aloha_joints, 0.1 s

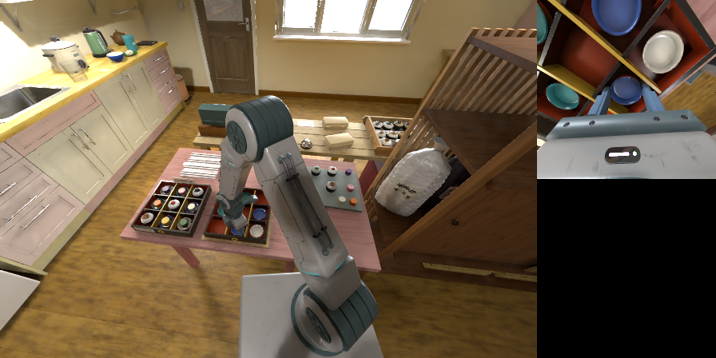R joints -31 40 8 123 -14 18 -74, 386 256 833, -1 1 -100, -83 -56 0, 56. Torso joints 560. Base. Camera 2 146 1569, 66 -4 -75, -5 -100 0
[-0.549, 0.699, 0.132, 2.139, -0.246, 0.318, -1.286, 0.51, 0.560, 0.000, 0.000, 0.000]

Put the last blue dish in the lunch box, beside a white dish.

[-0.548, 0.703, 0.133, 2.137, -0.251, 0.317, -1.291, 0.64, 0.560, 0.000, 0.000, 0.000]
